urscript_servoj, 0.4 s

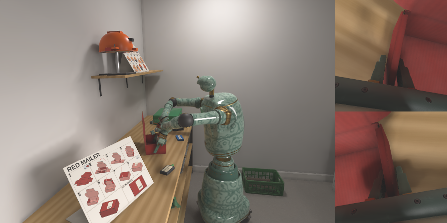R joints 105 27 -110 101 -140 77 60, 586 -100 27, 44 2 -90, 4 -100 0, 22. L joints 110 30 -116 105 -139 73 67, 577 130 28, 45 -1 -89, 2 -100 2, 22. Torso joints 226. Base. Camera 562 1565 668, -6 -97 -23, -100 7 -3
servoj([1.8396, 0.4704, -1.9139, 1.7593, -2.4504, 1.3359, 1.0508]) # right
rq_move(205) # right
servoj([1.9241, 0.5313, -2.0226, 1.8387, -2.4239, 1.2681, 1.1776]) # left
rq_move(203) # left
set_torso([0.226])
set_base([0.000, 0.000, 0.0000])

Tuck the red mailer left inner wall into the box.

servoj([2.0127, 0.5571, -1.8431, 1.8955, -2.2750, 1.4739, 0.9607]) # right
rq_move(172) # right
servoj([2.1221, 0.5881, -1.9737, 1.9601, -2.2284, 1.4120, 1.1263]) # left
rq_move(161) # left
set_base([0.000, 0.000, -0.0003])
